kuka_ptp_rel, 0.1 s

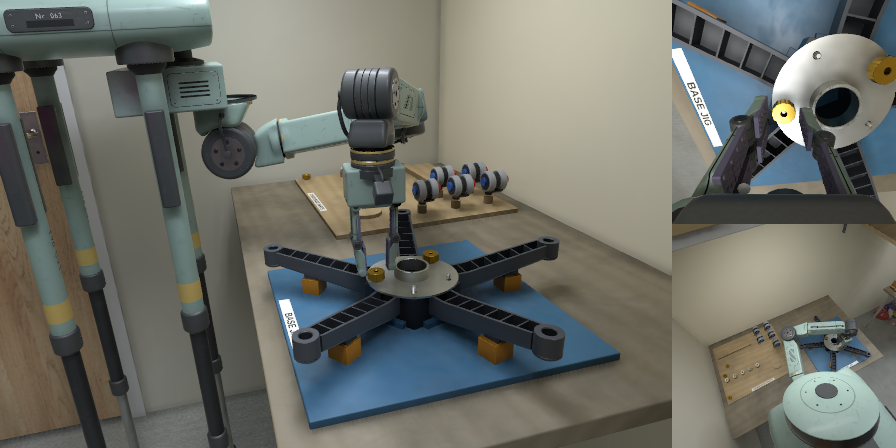R joints 11 96 74 111 -102 -102 155, 403 -410 102, 0 0 -100, 99 -16 0, 33. Torso joints 596. Base. Camera 181 -1066 419, 23 91 -35, 96 -26 -6

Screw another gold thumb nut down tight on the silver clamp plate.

PTP_REL {A1 -2.04, A2 2.02, A3 0.03, A4 0.98, A5 -2.03, A6 1.16, A7 -0.74}
SET_torso({t1 0.8})
